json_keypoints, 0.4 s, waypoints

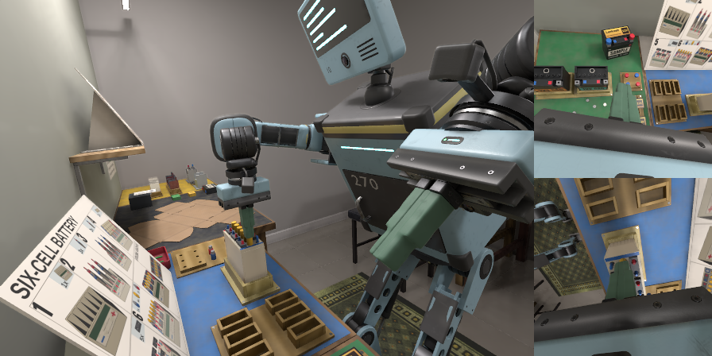R 488 -46 159, 0 0 -100, 100 1 0, 0. L 495 342 285, 69 -17 -70, -24 -97 0, 0. Base. Camera 675 485 408, -41 -88 -22, -89 44 -10
{"right": {"points": [488.3, -45.9, 278.8, 478.1, -46.1, 158.9, 498.1, -46.0, 158.8]}, "left": {"points": [412.4, 362.8, 368.7, 492.9, 332.2, 284.5, 497.8, 351.6, 284.5]}, "base": [0.0, 0.0, 0.000]}

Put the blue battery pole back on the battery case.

{"right": {"points": [496.6, -85.8, 290.7, 475.3, -83.4, 170.7, 518.1, -86.9, 170.7]}, "left": {"points": [412.6, 362.7, 368.4, 493.0, 331.9, 284.2, 498.0, 351.8, 284.2]}, "base": [0.1, 0.0, 0.000]}
